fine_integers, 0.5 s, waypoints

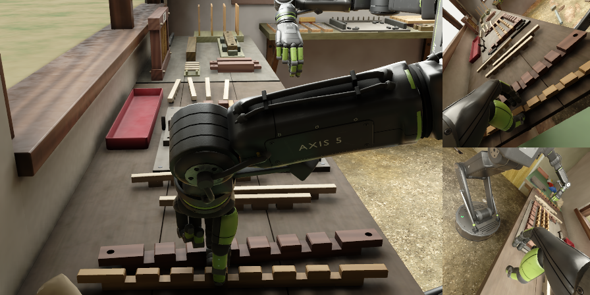R 441 -384 84, 0 -1 -100, -35 94 0, 43, tips 15 18 124, 24 75 125, 7 76 125, -10 40 66, -21 39 59. L 382 523 14, -2 7 -100, -33 94 8, 22, tips 15 -29 124, 23 -65 125, 6 -66 125, -10 -40 66, -21 -39 60. Base. Camera 220 1016 378, 28 -89 -36, -95 -30 -1
44061,-38411,8366,5518,-30905,80,4257,1480,1796,12433,2376,7539,12523,651,7567,12512,-977,4011,6593,-2100,3882,5933,38181,52341,1379,5174,-30841,-1172,2166,1519,-2851,12412,2312,-6480,12483,586,-6556,12550,-959,-4034,6597,-2140,-3864,5999,0,0,0

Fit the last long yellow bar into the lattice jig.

44061,-38418,8361,5518,-30899,68,4287,1479,1759,12443,2374,7544,12521,647,7555,12514,-981,4018,6581,-2071,3884,5933,38149,52339,1392,5172,-30840,-1174,1191,1518,-3383,12439,2339,-6044,12514,585,-5865,12558,-960,-4040,6607,-2121,-3856,5996,8,2,0
